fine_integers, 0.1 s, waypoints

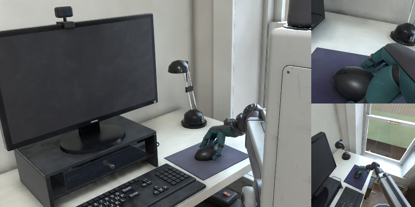R 529 -302 25, 21 43 -88, 95 -30 8, 70, tips 15 5 122, 21 89 123, 4 91 123, -13 88 119, -28 88 105. Camera -228 555 618, 73 -60 -33, -64 -76 -6
52865,-30225,2515,-22805,-17024,-6416,7019,1498,502,12228,2135,8921,12276,408,9121,12293,-1282,8818,11944,-2802,8834,10454

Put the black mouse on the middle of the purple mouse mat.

52717,-30369,3456,-22810,-17018,-6420,8042,1494,-145,12206,2136,9637,12074,409,9780,12292,-1283,9650,11945,-2804,9517,10125
